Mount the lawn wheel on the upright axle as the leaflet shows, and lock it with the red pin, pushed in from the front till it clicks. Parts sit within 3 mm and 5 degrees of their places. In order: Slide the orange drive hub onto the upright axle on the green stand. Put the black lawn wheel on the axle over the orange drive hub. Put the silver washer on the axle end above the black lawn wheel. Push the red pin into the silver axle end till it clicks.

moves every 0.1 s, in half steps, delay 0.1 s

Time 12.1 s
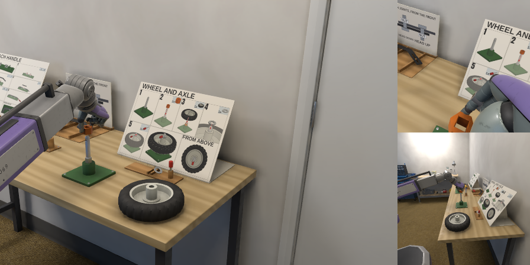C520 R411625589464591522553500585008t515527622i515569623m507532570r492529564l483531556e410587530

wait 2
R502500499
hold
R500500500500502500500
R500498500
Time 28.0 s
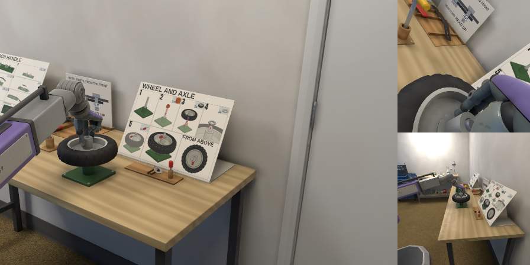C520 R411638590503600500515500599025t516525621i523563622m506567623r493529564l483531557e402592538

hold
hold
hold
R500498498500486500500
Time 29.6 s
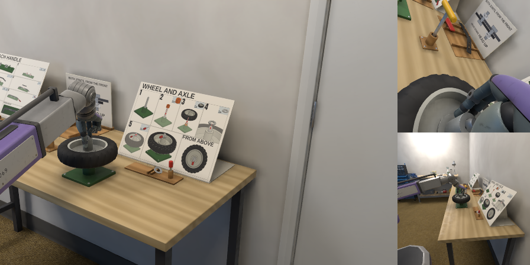C520 R410639589503600500489500599025t514525621i524562622m506567623r493529564l483531557e409593538

R502506500502508500500
R500500500500504500500t503527490i498491498
hold
hold
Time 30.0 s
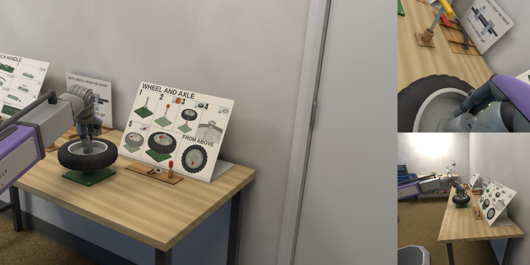C520 R410641589502600500494500600025t514525621i524562622m506567623r493529564l483531557e408595538

hold
Rt502522492i499492498m500488495
R502496500t501508498i500497499m500496498r500500499
R500494500t500499500i500501500m500501500r500500501
Rr499500500
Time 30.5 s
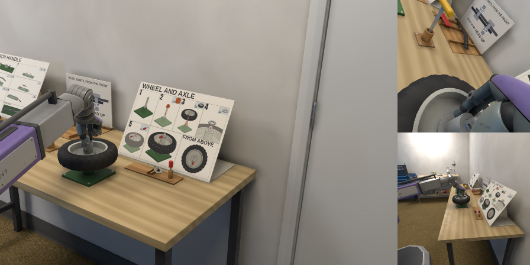C520 R410641590502600500494500600026t514524622i524563622m506567623r493529564l483531557e408595538

R500492498i500501500m500501500r500500499
R500492498t500500499i500501500m500501500r500500499
R502478499t500498500i500503500m500503500
R502460499500502498500t500495500i500508501m500506500r500500503l500500502
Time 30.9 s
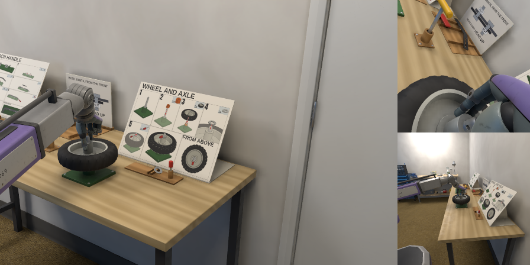C520 R410640590503600500494500600030t514522622i524564622m506569623r493529565l483531557e408594538

R506446500500506498500t500492500i500512501m500509500r499500503l500500505
R509442498500508500500t501491500i500514500m500510500r499501509l499501510
R511448499500508500500i500511500m500509500l500501507
R509462498500508500500r499501506
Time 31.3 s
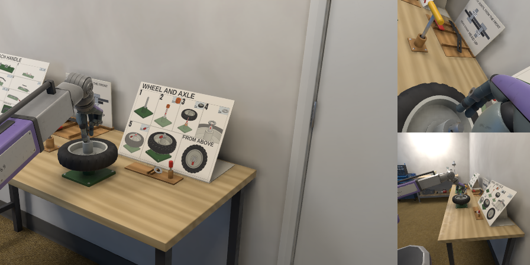C520 R411631590503600500497500600047t515515622i524576623m506578623r492529569l483530561e408586538

R504480499t500499500i500503500r500501503l500501502
Rr500501503l500501502
Rl500501502
Rr500501502l500501504
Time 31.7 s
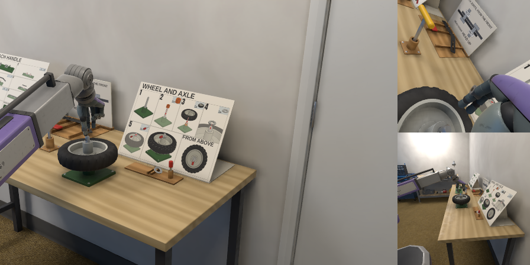C520 R413626590503600500501500600056t515512622i524583623m506583623r492531577l482532567e408582538

hold
Rl500500503
R500498500
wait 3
Ri499501500m500499500
Rt500495501i498507499m499490498
Rt500487502i495514498m499472488
Rt500481500i494518496m499461474
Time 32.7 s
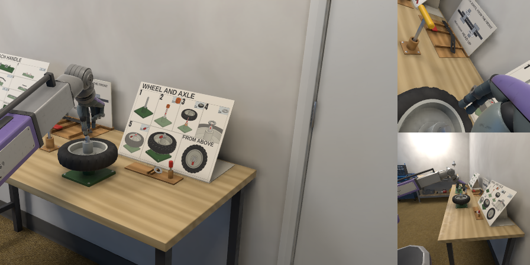C520 R413626590503600500501500600057t515511622i523584623m506581623r492532578l482532570e408582539

Rt500483499i494514496m500467471
Rm501482480
Rm501492488
Rm501496493
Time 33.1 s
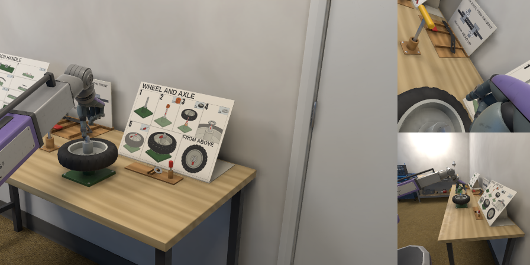C520 R413626590503600500501500600065t515491622i516603619m505540594r492532578l482532570e408582539

hold
R515506500500504500500t500504500i500497501
R537520501500510498500t500508500i499494502
R563534504500514498500t500510500i499491502
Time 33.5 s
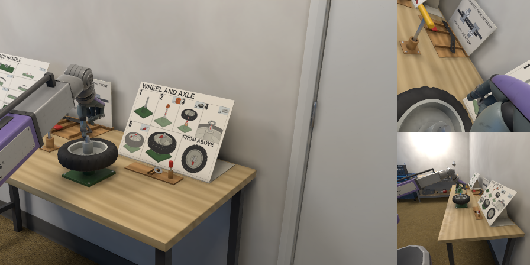C520 R413627590503600500502500600064t515491622i516603619m506537587r492532578l482532570e408583539

R578542503500518498500t500510499i499490502
R587546506500522498500t500510495i500491498
R592548505499524498500t500511488i500491493
R594548505499524498500t500510487i500491488
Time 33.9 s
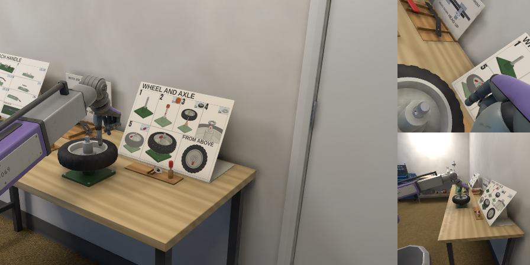C520 R428635591504600499514500599045t515504621i515591621m506536587r492532578l482532570e418590540

R594550503500524498500t501509489i501490486
R594548503500524498500i501494492
R592548505500524498500t501505497i501496495
R592548505499522496500t500502500i500499500
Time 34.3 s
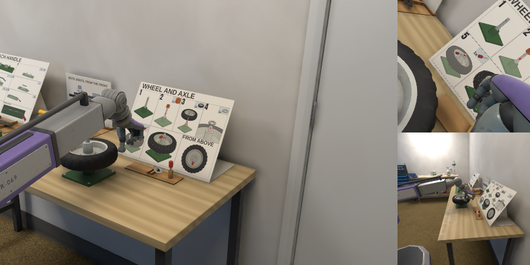C520 R448645592504600498531500595027t516516607i516579607m506536587r492532578l482532570e430598542

R590546504499522496500t500507499i501494498m500499497r500499497l500500498
R580542504500520498500t500502499i500499499m500500499r500500499l500500501
R569536503500518498500t500503499i500498499l501500500
R547524502500512498500t500498500i500501500l500500502
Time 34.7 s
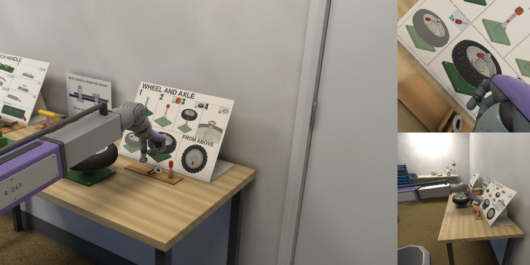C520 R466655593505600497545500589019t516522606i517575605m506536585r492531577l482532569e442606546

Rm500500501
R504500499500502498500
hold
R498498500
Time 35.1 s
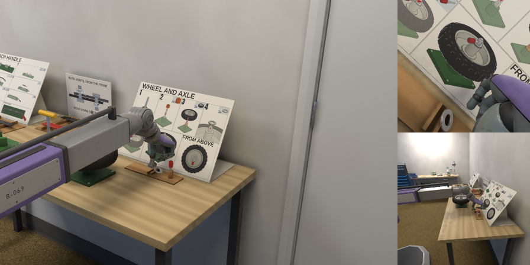C520 R472659593506600497550500587021t516520606i517576605m506536587r492532578l482532571e446609547

hold
hold
R498496500
hold
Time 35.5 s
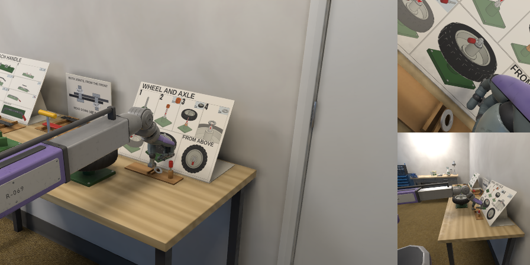C520 R472659593506600497550500586022t516520606i517576605m506536587r492532578l482532571e446609547

hold
hold
R498508508
R496518517500498500500
R496532516
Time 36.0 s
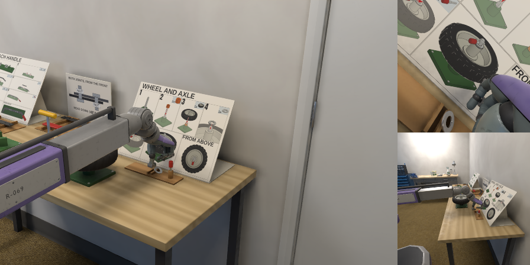C520 R472660595506600497550500587022t516520606i517576605m506536587r492532578l482532571e446610548

R499542506
R500538500
R498528500
R499514498
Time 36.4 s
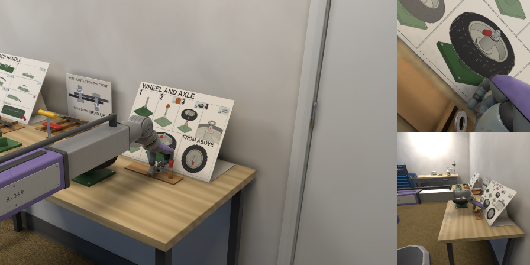C520 R472667596506600497549500587022t516520606i517576605m506536587r492532578l482532571e446616550

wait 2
Rt501501499i500498500
Rt501505498i500495500
Rt502508498i501492500
Rt501510499i501490500
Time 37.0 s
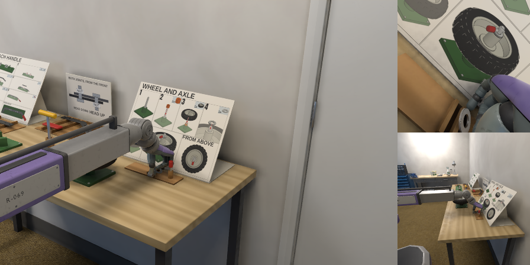C520 R472669596506600497549500587019t516521605i517574605m506536587r492532578l482532571e446618550

Rt501501499i500498499m500500499l501500499
Rt501500499i501499498m500499496r500499496l501500497
Ri500499498m500498496l502499496
R498498500t501501500m500498496r500499496l501499496
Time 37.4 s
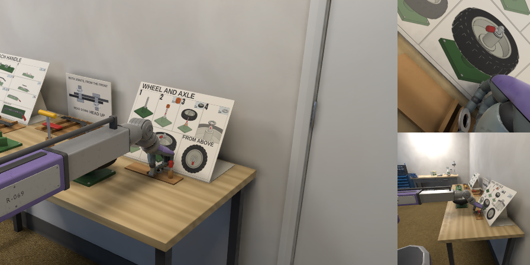C520 R472669596506600497549500587013t516526604i517570605m507536586r492531577l482532570e446618550

Ri500498500m500498496r500499496l501500497
Rt501502500i500497500m500499496r500499496
Rt501503499m500499496r500499496l501500497
Ri500496499m500500497r500499496
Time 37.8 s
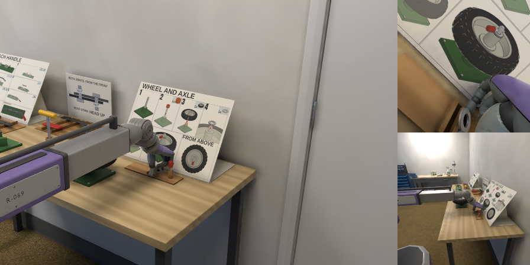C520 R472669596506600497549500587011t516526604i517570605m507534580r492530573l483531565e446618550

R498494500m500500497r500499496l501500498
R498490500
R498476500r499500497l501500499
R498462500499500498500
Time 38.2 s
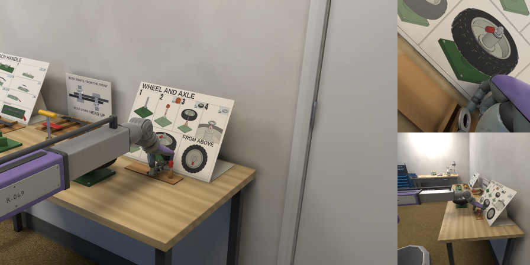C520 R472668596506600497549500587010t516527603i517569605m507533577r492529569l483531562e446617550

R496442499497500495500t501502500i501498499r499500499l501500501
R494424499497500495500m500500501
R476416496494500490500r500500501l501501502
R451418492491500485500i500497499
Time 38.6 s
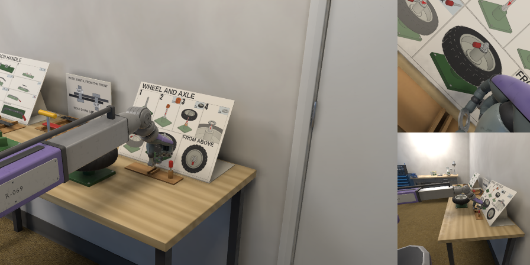C520 R471657596508600495549500587010t517526604i518569605m507533576r492529569l483531561e445608551

R422428489490500483500
R406444487488500483500
R398456487486500480500
R394464486486500480500
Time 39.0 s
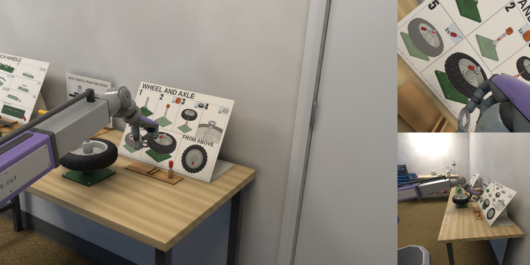C520 R458643594519597489549500587010t518526604i517569605m507533577r492529570l483531562e428596551

R394464486486500480500t499502499l501500501
R394466486486500480500t500503499i501496499r500500498l501500500
R394466486486500480500m500500499
R394466486486500482500t500503499r500500497
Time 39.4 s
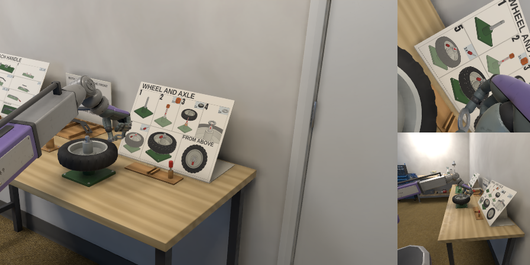C520 R437635591533592480550501587010t517526604i517569605m507533577r492529570l483531563e404592551

R404470488487500484500l501500500
R418476490489500485500
R440488491493500488500
R467504494494500492500
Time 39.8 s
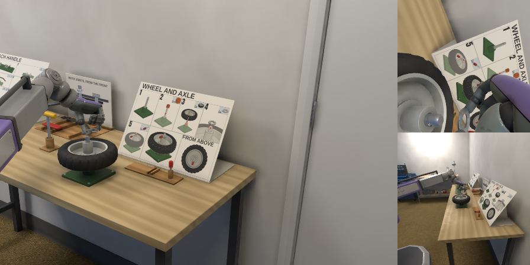C520 R418629588545585473550502587010t517527604i518569605m507533576r492529569l483531562e382589552

R486512497
Rt500502499i500497499r499500499
R500502500m500500501r499500500l501500501
R502500499l501500502
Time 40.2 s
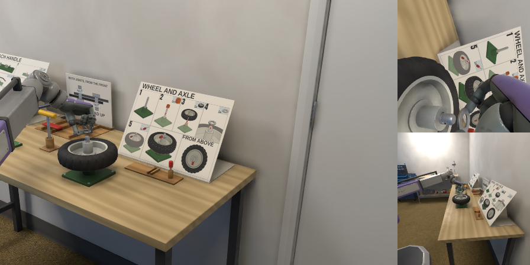C520 R413630588548583470550502587010t517527604i518569605m507533576r492529569l483531561e377591552

Rm500500502
hold
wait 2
R502500499
hold
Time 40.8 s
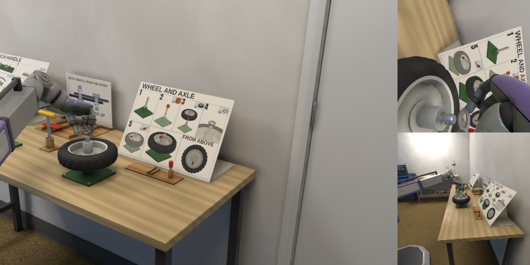C520 R413631588547583470550502587010t517527604i517569605m507533578r492529570l483531562e377591552

hold
hold
R502504499499500504500
R504512499499500506500
R502518499500500506500
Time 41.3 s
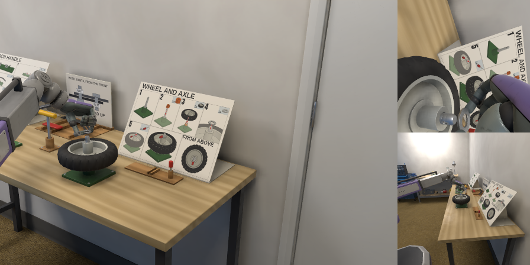C520 R413631588547583470550503587010t517527604i517569605m507533578r492529570l483531562e378591552

R500520498
R500520498
R500518498
R500518498
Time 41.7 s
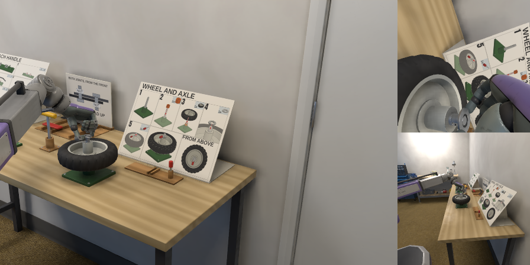C520 R414636588544585470550504587010t517527604i517569605m507533578r492529570l483531562e379594552

R500518498
R500512498
hold
hold
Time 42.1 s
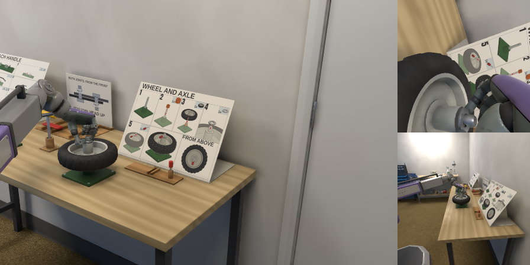C520 R414639588544584470550504587009t517527603i517569605m507533578r492529570l483531562e379597552

Rt500501500i500498499r500501500
R500498500i500499500r500501500l500500501
Rt500499500i500501500r500500499l500500499
Rr500499499l500500499
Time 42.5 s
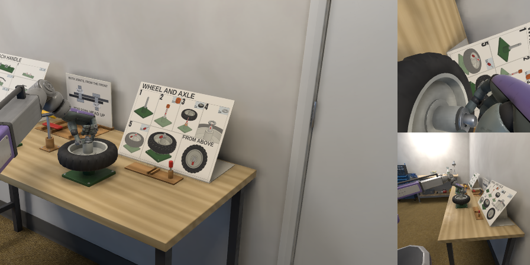C520 R413639588544585470550504587010t516527603i517570605m507533578r492530570l483531563e379597552

R500496498t500498500i500501500
R500492498i500501500
R500482498t500497501i500503500l500500501
R502474499t499495502i499505500m500501503r500501503l500501502
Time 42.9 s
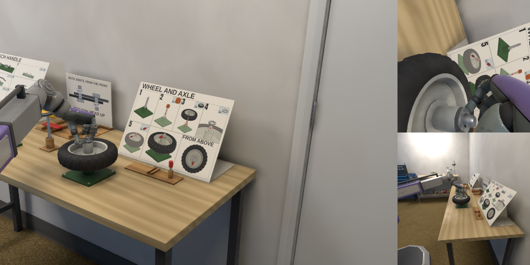C520 R413638588544585470550504587012t516525603i517571605m507533578r492529570l482530562e379596552

R504474499m500502505l500501506
R506480500498502500500t500497501m500502506r500500504l500501506
R504488499m500502505r499500504l500501505
Rm500501504r499501503l501501503
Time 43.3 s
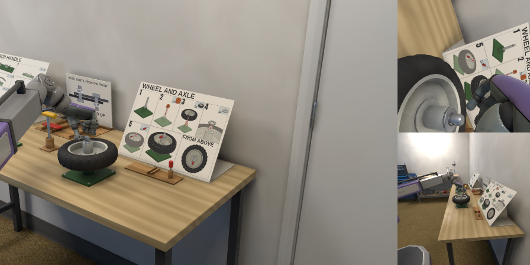C520 R414634588544584470550505586020t516520605i516576606m507535583r492530573l482531566e379593553

Rr500501502l501501502
Rr500501502l501501502
hold
R500488498500502498500t501503499i501496500
R502468499499504498500t501504499i501495500l500500501
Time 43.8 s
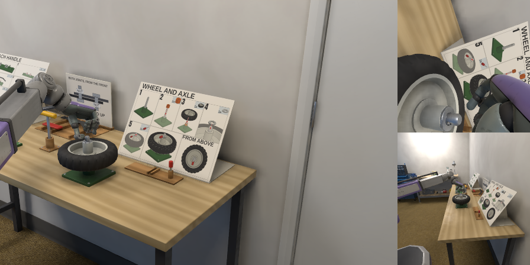C520 R414633588544584469551505586021t516520605i516576606m507536586r492531578l482532570e379592553

R523466500497508495500t501504499i501495500
R556484500496514493500t500501500i500499500
R586506501494518490500t500503499i500497498m500500498r500500498l501500498
R603524501494520490500t500499500i500498500m499500500r500501500l501500500
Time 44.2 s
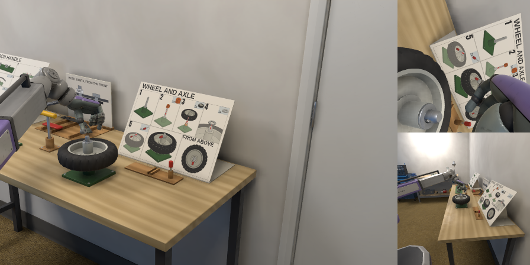C520 R422629588545582464557505582015t517524604i517571605m507536586r491531578l481532570e382589556

R611532501494520490500t500499500i500499500r500500501
R614534500492518490500t500502500i500497500m500500499r500500499l501500500
R614534500493518488500t500501500i500500501m500501501r499500500l500501501
R609534501495520488500i500498500r500500499
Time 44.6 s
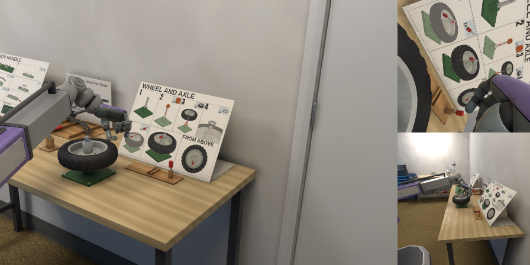C520 R444636588545576454568505573012t517525604i517569605m506536585r492531578l482532570e398595563

R609536501495520488500t501501500i500501500r500500501
R611534501493520488500t500501500m500500501
R605532502492518490500
R588528502494514490500r500500499
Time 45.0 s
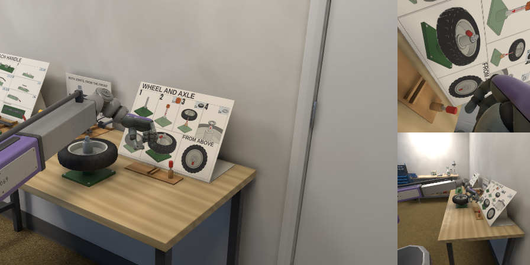C520 R467643588543570444578502562012t517526604i518569605m506536587r491532579l481533571e416605571

R562528499498512493500r500500499
R533526498499508496500
R513520499499504496500
R502508499
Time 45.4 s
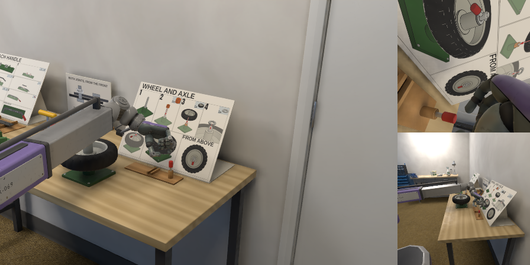C520 R478649588541567439583500556011t517526604i518569605m506536587r491532578l482533571e427612577

hold
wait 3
R498498500
hold
R498498500
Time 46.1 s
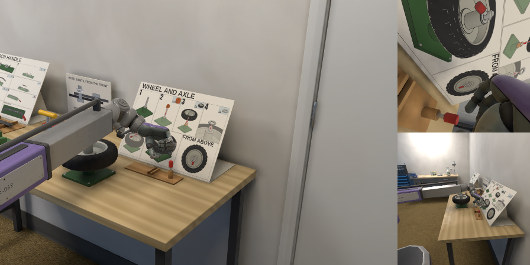C520 R478649588542567439583500556011t517526604i518569605m506536587r491532578l482533571e427613577

hold
hold
R513512491
R524526486t500502500i500498500
R531530483t500505500i500495500
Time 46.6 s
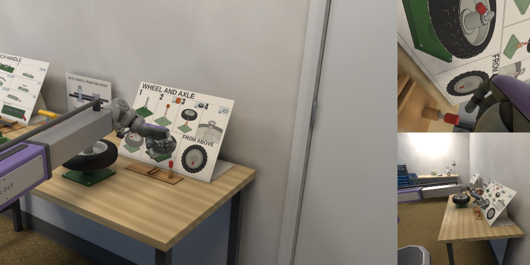C520 R479650588542567439583500556011t517526604i518569605m506536587r491532578l482533571e428614577

R526526486
R515516491i501495499
Ri501495499
Rt501501500i501495499
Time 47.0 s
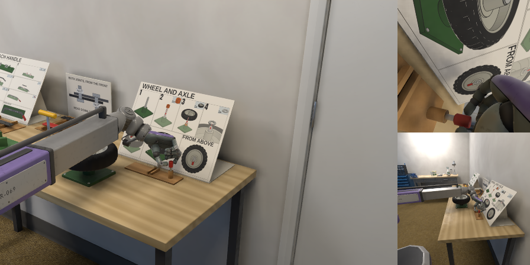C520 R484656585542567438583500556005t517531604i518564605m506536587r491532578l482533571e432619575

R500496498t500502500i500495499
Rt500503500i500495499
Rt500501500i500499500
Rt501508495i502492495m500499498r500499498l501499499
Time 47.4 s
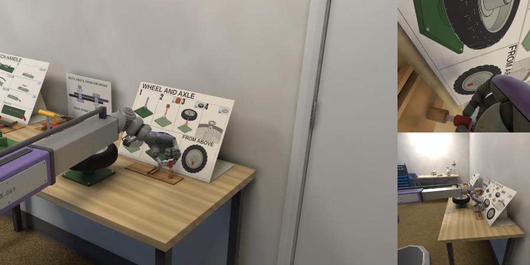C520 R484656585542567439583500556000t517532604i519559604m506536587r491532578l482533571e432619575

R499486498t502516490i503485489m500498496r500499496l501499496
R499466498t503522485i505480483m500498496l502499496
R497442497502500500500t503521487i504481485m500498496r500499496l502499496
R490422498506502501500t503523485i504480485m500498496r500499496l502500496
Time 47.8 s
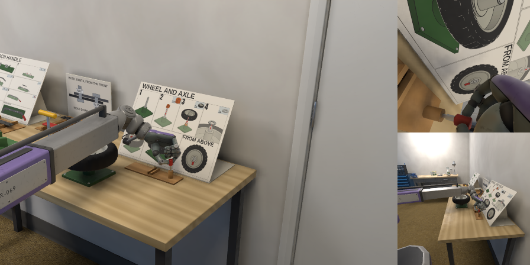C520 R484653585542567439583500556000t518534604i520557603m506535584r492531575l482532567e432616575

R475422494514508501500t504523484i504481486m500498496r500499496l501499496
R458438487524514502500m500499496r500499496l501499496
R444458484531516502500t504523483m500499496r500499496l501499496
R440474483533518500500m500499496r500499496
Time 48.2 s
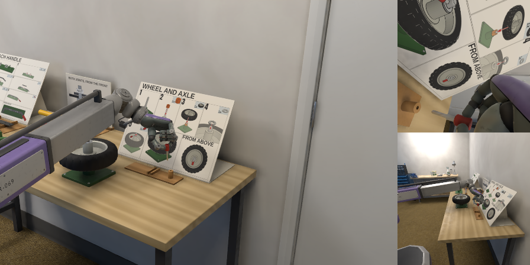C520 R479639584538573443586495552000t517535605i519557603m506533579r492530572l483531562e429603572

R440488483535518501500m501499496r500499496l500500497
R440492483534518503500t504522482m501499496r500499496
R441494481534518503500
R440494483534520503500m500500497r500500497l500501499
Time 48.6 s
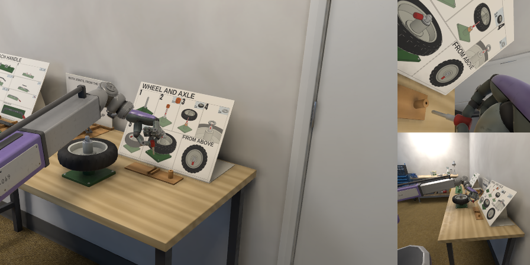C520 R467636582531585459591485538000t517536605i519557603m507531574r492528567l483530558e419598565

R440496483534520503500
R440494483534518503500
R438494482534518503500m500501498r500501497
R440496483534518503500
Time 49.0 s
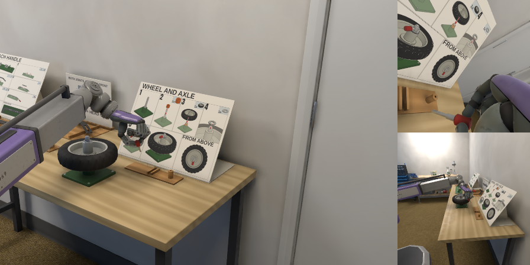C520 R454636579526594477595479521000t518536605i519558603m507531572r492528565l483531557e409597557

R440496483534518503500
R440496483534518503500
R440496483534518503500
R438496482534518503500
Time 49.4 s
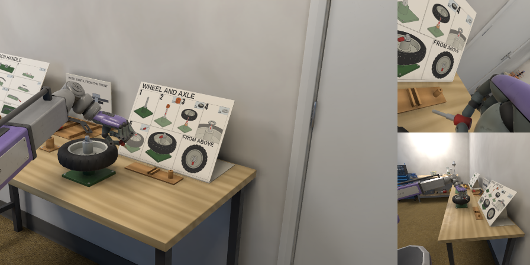C520 R442635576523597498597477503000t518536605i519558603m507532570r492529564l483531556e398596548

R438496482532518502500
R440498483532518502500
R440498483534518503500
R440498483534518503500
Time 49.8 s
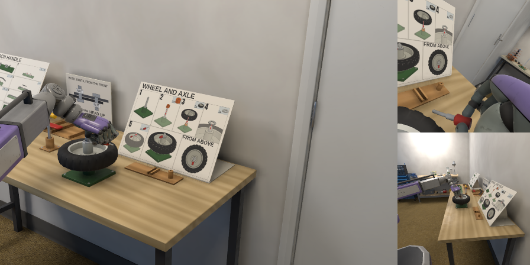C520 R429635574523595519597480485000t518536605i519558603m507532570r492529564l483531556e387597540

R438498482534518503500
R438500482534518503500
R440500485534518503500
R441502487532516502500t503522481
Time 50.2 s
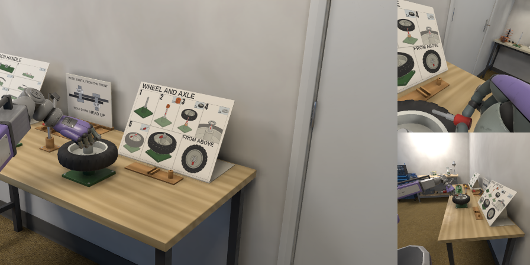C520 R416635571526588539594487469000t518536605i519558603m507532570r492529564l483531556e376599532

R445506496530516503500
R453512507526514502500
R465518518522510502500
R476520523514506501500
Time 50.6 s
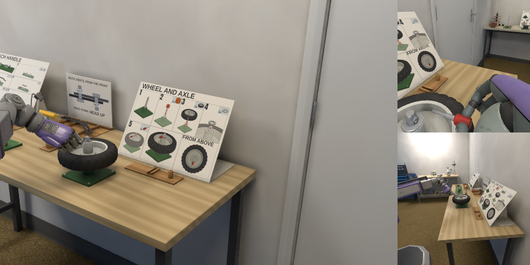C520 R405636571530578554590496456000t518536605i519558604m507532570r492529564l483531556e366603529

R487514517508504502500
R496506507504502501500
R500500500t503522480i504480486
hold
